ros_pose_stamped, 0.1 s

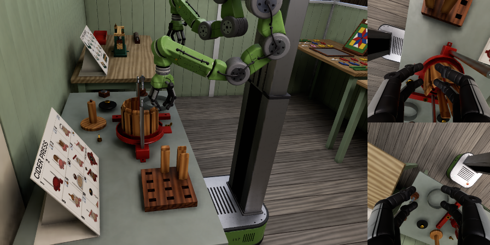R 258 -531 332, 0 0 -100, -53 85 0, 50, tips 18 -33 147, 18 33 147, -18 33 146, -18 -32 146. L 429 121 231, 0 -1 -100, 97 25 0, 22, tips 19 19 146, 18 -18 146, -18 -19 147, -18 19 146. Base. Camera 591 1223 765, -20 -85 -48, -98 20 6
right_pose: {position: {x: 0.2579, y: -0.5312, z: 0.3320}, orientation: {x: 0.276, y: -0.961, z: -0.001, w: 0.001}}
right_gripper: {position: 0.0500}
right_thumb: {thumb_x: 0.0184, thumb_y: -0.0331, thumb_z: 0.1466}
right_index: {index_x: 0.0184, index_y: 0.0329, index_z: 0.1468}
right_middle: {middle_x: -0.0184, middle_y: 0.0330, middle_z: 0.1464}
right_ring: {ring_x: -0.0184, ring_y: -0.0325, ring_z: 0.1463}
left_pose: {position: {x: 0.4294, y: 0.1212, z: 0.2313}, orientation: {x: 0.611, y: 0.792, z: -0.005, w: 0.003}}
left_gripper: {position: 0.0218}
left_thumb: {thumb_x: 0.0188, thumb_y: 0.0193, thumb_z: 0.1463}
left_index: {index_x: 0.0184, index_y: -0.0185, index_z: 0.1463}
left_middle: {middle_x: -0.0184, middle_y: -0.0188, middle_z: 0.1467}
left_ring: {ring_x: -0.0184, ring_y: 0.0186, ring_z: 0.1465}
base: {forward: 0.0000, left: 0.0000, turn_left: 0.000}

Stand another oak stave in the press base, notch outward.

right_pose: {position: {x: 0.2580, y: -0.5309, z: 0.3321}, orientation: {x: 0.276, y: -0.961, z: 0.000, w: 0.002}}
right_gripper: {position: 0.0501}
right_index: {index_x: 0.0184, index_y: 0.0333, index_z: 0.1467}
right_middle: {middle_x: -0.0184, middle_y: 0.0334, middle_z: 0.1464}
right_ring: {ring_x: -0.0184, ring_y: -0.0324, ring_z: 0.1462}
left_pose: {position: {x: 0.4212, y: 0.1931, z: 0.2157}, orientation: {x: 0.413, y: 0.911, z: -0.002, w: -0.002}}
left_gripper: {position: 0.0223}
left_thumb: {thumb_x: 0.0188, thumb_y: 0.0192, thumb_z: 0.1463}
left_index: {index_x: 0.0184, index_y: -0.0182, index_z: 0.1462}
left_middle: {middle_x: -0.0184, middle_y: -0.0189, middle_z: 0.1466}
base: {forward: -0.0001, left: -0.0001, turn_left: 0.000}
